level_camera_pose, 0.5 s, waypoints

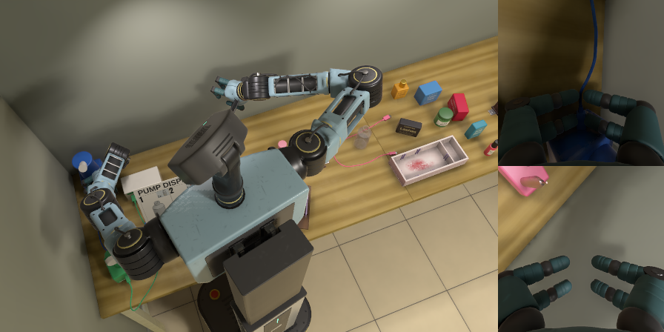R -124 1205 897, -55 72 43, -73 -66 16, 24, tips 19 -20 109, 19 20 109, -19 20 109, -19 -20 109. L -600 1445 641, -54 78 -32, -75 -61 -24, 4, tips 19 10 109, 19 -10 109, -19 -11 109, -19 11 109. Base. Camera 1472, -3 89 46, 100 3 0
R469801474445572543427434516024t500500500i500500500m500500500r500500500 L350861410446578468425439476004t500500500i500500500m500500500r500500500 B500500500

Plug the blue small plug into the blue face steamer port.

R469801474445572543427434516025t500500501 L351861410446578468425439476025t500511500i500489500m500509482r500490482
